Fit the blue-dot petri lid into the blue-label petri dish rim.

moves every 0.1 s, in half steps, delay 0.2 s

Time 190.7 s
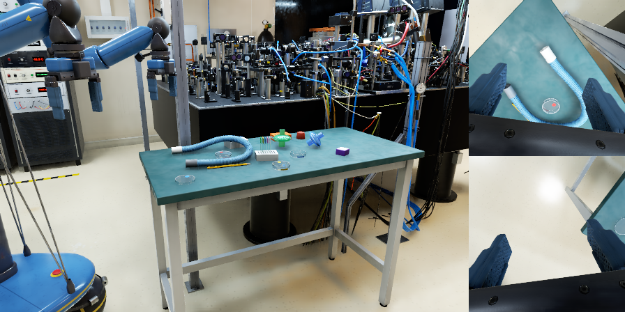C519 R404539444500600500549500587094e326498443 L434543544500600500549500587094e358509538

hold
B501499500
B502498501
B504497502
B506495503
B509492504
B511490505
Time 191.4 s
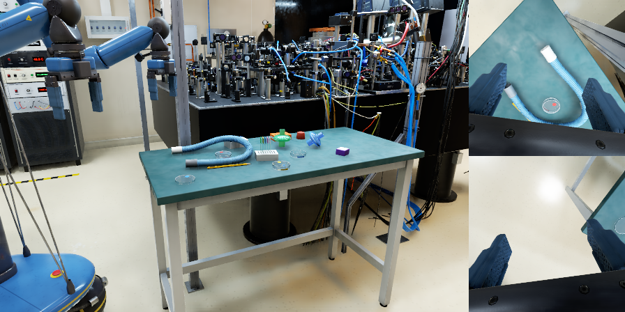C519 R404538443500600500548500588094e326498442 L434543544500600500548500588094e358509538

B513489506
B515488508
B517486509
B518484509
B520482510
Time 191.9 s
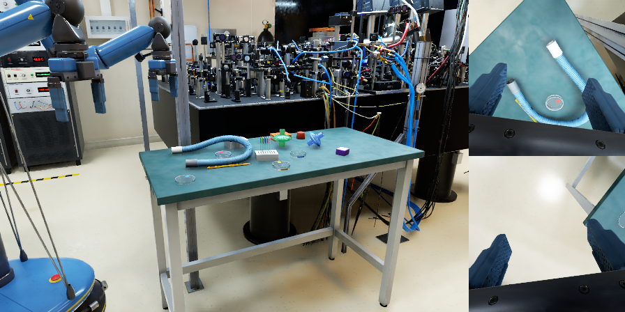C519 R409538437500600500546500589094e330498435 L436543539500600500546500589094e360509531

B522481511
R500500497 B524480511
B526478512
B528476514
B528475514
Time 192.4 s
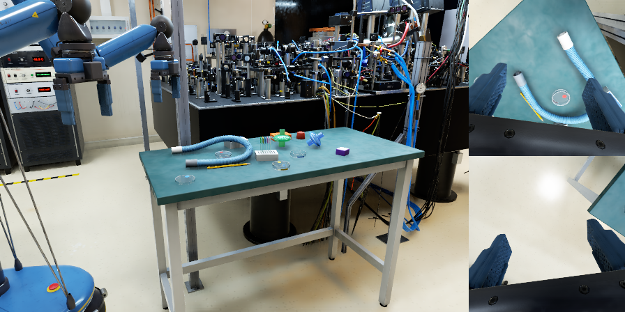C519 R417538427500600500543500590094e338498422 L440543530500600500543500590094e364509520

B530475514
L498498499 B531474515
B533472516
B534471517
B535470517
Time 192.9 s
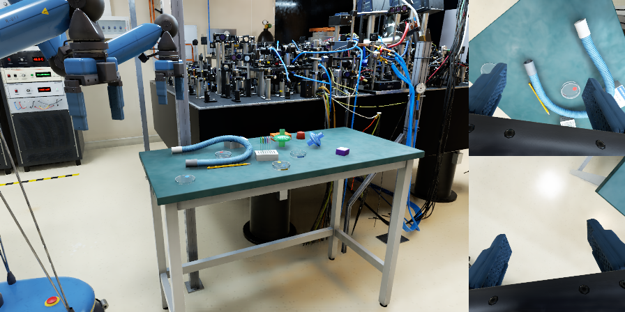C519 R429538415500600500537500593094e350498406 L446543519500600500537500593094e371509505

B535470517
B537469518
B538469518
B538468518
B538468519
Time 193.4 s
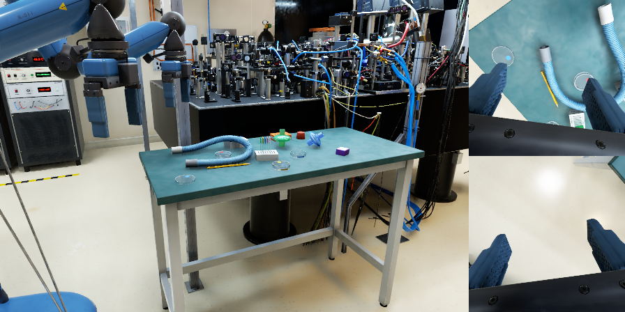C519 R444538401500600500531500595094e366498386 L454543505500600500531500595094e380509487

B538468519
B538467519
B539467519
B539467519
B539467518
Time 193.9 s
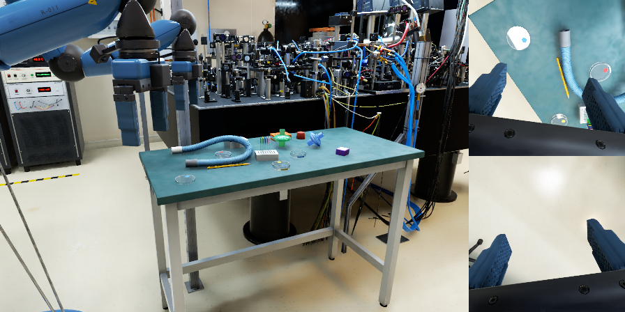C519 R461539387500600500524500597094e384498367 L463543492500600500524500597094e391509468

B538468518
B538468518
B537469518
B537469518
B536470518
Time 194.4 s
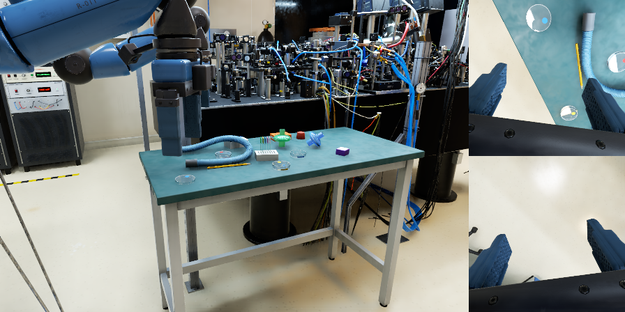C519 R479539374500600500517500599094e404498349 L474543479500600500517500599094e403509450

B535470517
B534471516
B533472516
B531473516
B530474515
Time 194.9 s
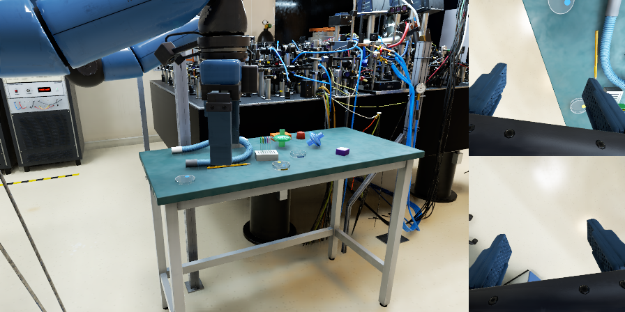C519 R496539363500600500510500599094e423498333 L485543468500600500510500599094e416509434

B529475514
B528477513
B526478513
B525479512
B523480511
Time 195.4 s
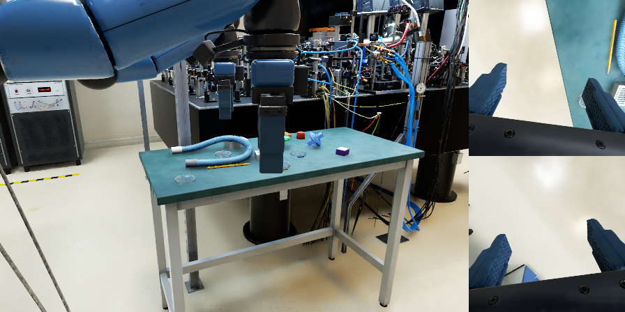C519 R511539355500600500505500600094e440498321 L494543459500600500505500600094e427509421

B521482510
B519484509
B517485509
B515487508
B513489506
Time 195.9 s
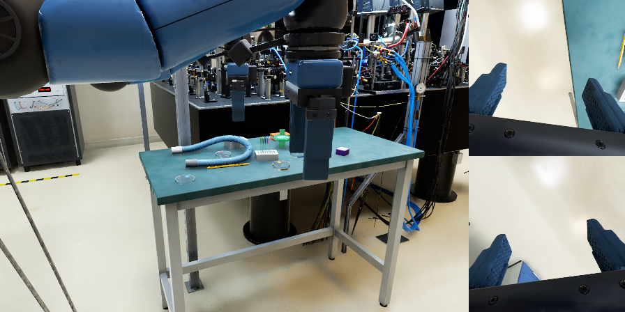C519 R522539350500600500501500600094e453498313 L501543453500600500501500600094e436509412

B511490505
B509492505
B507494504
B505496502
B503498501
